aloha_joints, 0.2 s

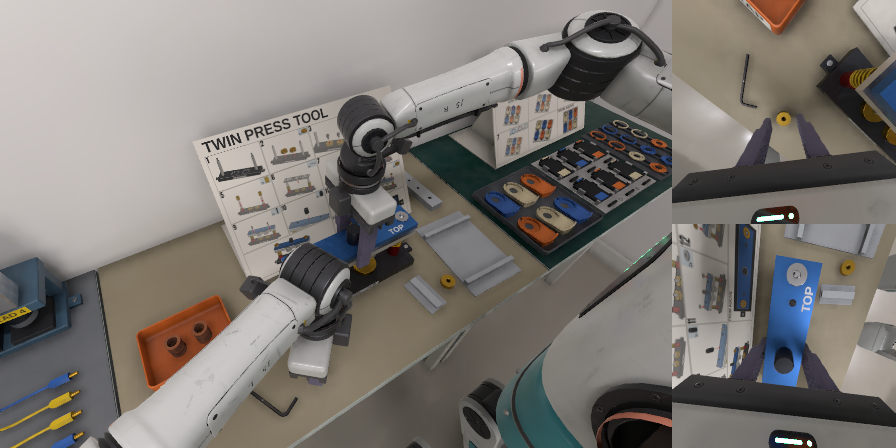R joints 99 -9 -106 69 -75 77 -14, 447 106 107, 0 0 -100, -100 3 0, 58. L joints 76 67 -94 132 -106 81 115, 322 255 40, 0 0 -100, 75 -66 0, 46. Torso joints 363. Base. Camera 157 343 605, 54 -37 -76, -54 -84 2
[1.318, 1.165, -1.640, 2.299, -1.847, 1.416, 2.005, 0.36, 1.727, -0.159, -1.858, 1.198, -1.307, 1.338, -0.240, 0.45, 0.363, 0.000, 0.000, 0.000]

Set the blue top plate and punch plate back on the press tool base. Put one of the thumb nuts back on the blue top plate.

[1.317, 1.165, -1.641, 2.299, -1.849, 1.415, 2.006, 0.36, 1.711, -0.161, -1.866, 1.195, -1.317, 1.327, -0.239, 0.69, 0.364, 0.000, 0.000, 0.000]
